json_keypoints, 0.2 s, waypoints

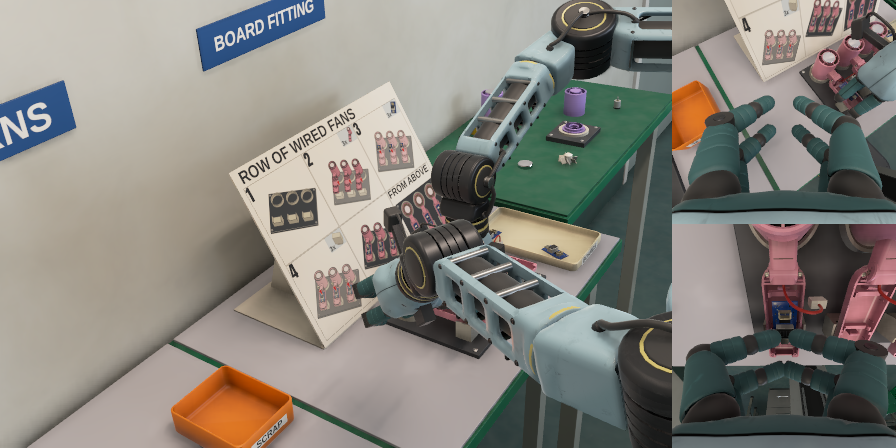R 403 85 49, -8 1 -100, -10 -99 0, 6, tips 18 -10 109, 19 12 109, -19 5 108, -19 -5 108. L 451 254 164, 54 -45 -71, -64 -77 0, 18, tips 19 17 131, 19 -17 131, -19 -17 131, -19 17 131. Base. Camera 62 960 752, 47 -72 -50, -86 -51 -8
{"right": {"points": [412.8, 83.8, 168.2, 404.7, 97.6, 48.6, 402.1, 71.9, 48.6], "thumb": [18.5, -10.1, 108.6], "index": [18.6, 11.9, 108.9], "middle": [-18.6, 5.5, 107.9], "ring": [-18.6, -5.4, 107.9]}, "left": {"points": [385.4, 307.6, 249.1, 438.5, 239.0, 163.9, 462.8, 268.5, 163.9], "thumb": [18.6, 17.0, 130.8], "index": [18.6, -17.4, 131.1], "middle": [-18.6, -17.0, 131.1], "ring": [-18.6, 17.1, 131.0]}, "base": [0.0, 0.0, 0.000]}

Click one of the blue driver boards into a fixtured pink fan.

{"right": {"points": [419.5, 84.4, 163.6, 410.2, 94.5, 43.9, 408.2, 74.6, 44.1], "thumb": [18.4, -4.8, 104.6], "index": [18.6, 2.4, 102.2], "middle": [-18.6, -0.8, 103.3], "ring": [-18.6, 1.6, 102.6]}, "left": {"points": [385.3, 307.5, 249.1, 438.4, 239.0, 163.9, 462.7, 268.4, 163.9], "thumb": [18.6, 16.9, 130.9], "index": [18.6, -17.8, 130.5], "middle": [-18.6, -16.9, 131.1], "ring": [-18.6, 17.3, 131.4]}, "base": [-0.1, 0.0, 0.000]}
